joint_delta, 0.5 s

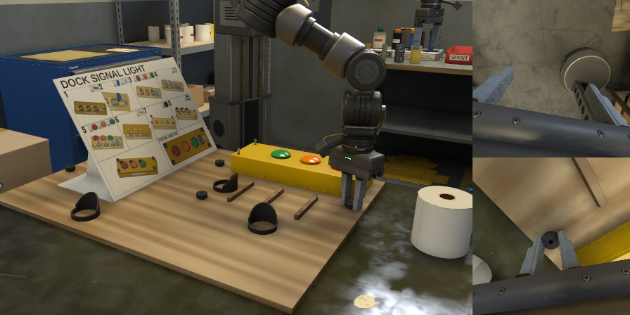R joints 77 27 -112 63 -60 2 -135, 591 -308 28, 0 0 -100, -99 11 0, 23. L joints -18 120 3 136 -58 8 144, 321 462 284, 0 0 -100, 0 -100 0, 110. Torso joints 832. Base. Camera 1095 -1083 458, -71 62 -34, 66 75 0

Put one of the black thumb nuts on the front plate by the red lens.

R560526508594453496494490 L501499499500500500499500
